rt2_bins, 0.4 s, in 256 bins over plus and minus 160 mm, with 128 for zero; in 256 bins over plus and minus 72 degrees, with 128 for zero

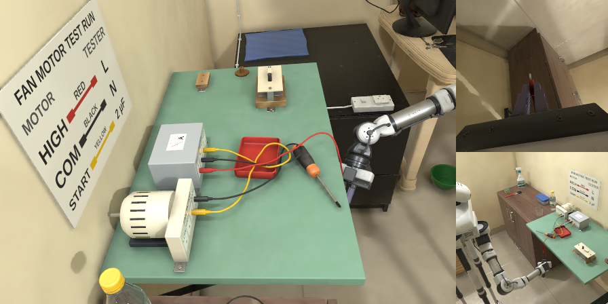R 669 -8 640, 23 71 -66, -95 32 1, 10. Base. Camera 713 722 1485, 27 -71 -65, -96 -26 -11

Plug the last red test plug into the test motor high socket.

0 121 125 153 128 128 128 254 128 128 128
